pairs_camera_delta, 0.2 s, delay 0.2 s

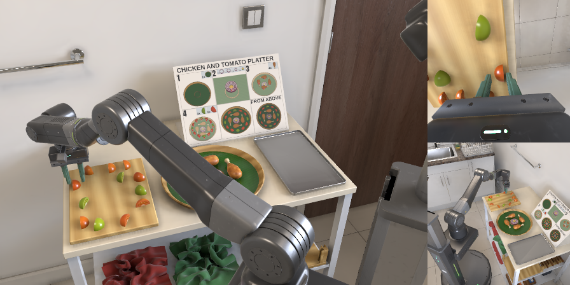R -445 116 1313, 1 83 56, -97 15 -19, 33. Base. Camera 866, -1 -83 -56

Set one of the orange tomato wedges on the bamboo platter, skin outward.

position x=+1 y=+12 z=+8 rotation rx=+0.0 ry=+0.1 rz=+0.0 grip=-15 | base forward=+0 left=+0 turn_left=+0.0
